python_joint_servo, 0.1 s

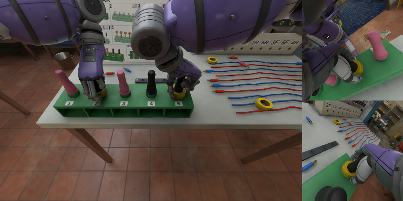R joints 149 19 -112 110 92 -104 156, 477 -93 890, 1 0 -100, 33 -94 1, 43, tips 1 17 122, 25 76 126, 6 74 125, -10 43 56. L joints 136 35 -104 81 128 -110 -130, 478 177 888, 0 0 -100, 100 3 0, 48, tips 21 -13 125, 23 -77 125, 5 -75 125, -11 -43 55. Torso joints 293. Base. Head 0 50. Camera 197 0 1170, 64 0 -77, 0 -100 0
right.servo_j([2.597, 0.330, -1.952, 1.924, 1.603, -1.820, 2.716])
right.gripper.move(0.043)
right.move_thumb(0.001, 0.017, 0.122)
right.move_index(0.025, 0.076, 0.126)
right.move_middle(0.006, 0.074, 0.125)
right.move_ring(-0.010, 0.043, 0.056)
left.servo_j([2.375, 0.603, -1.809, 1.409, 2.228, -1.914, -2.268])
left.gripper.move(0.048)
left.move_thumb(0.021, -0.013, 0.125)
left.move_index(0.023, -0.077, 0.125)
left.move_middle(0.005, -0.075, 0.125)
left.move_ring(-0.011, -0.043, 0.055)
torso.move(0.293)
base.move(0.000, 0.000, 0.000)
head.move(0.000, 0.874)

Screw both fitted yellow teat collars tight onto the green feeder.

right.servo_j([2.594, 0.326, -1.952, 1.917, 1.602, -1.818, 2.713])
right.gripper.move(0.047)
right.move_thumb(0.003, 0.014, 0.123)
right.move_index(0.025, 0.077, 0.126)
right.move_middle(0.006, 0.076, 0.125)
left.servo_j([2.383, 0.598, -1.826, 1.406, 2.235, -1.909, -2.275])
left.gripper.move(0.053)
left.move_thumb(0.021, -0.011, 0.125)
left.move_index(0.023, -0.081, 0.125)
left.move_middle(0.005, -0.079, 0.125)
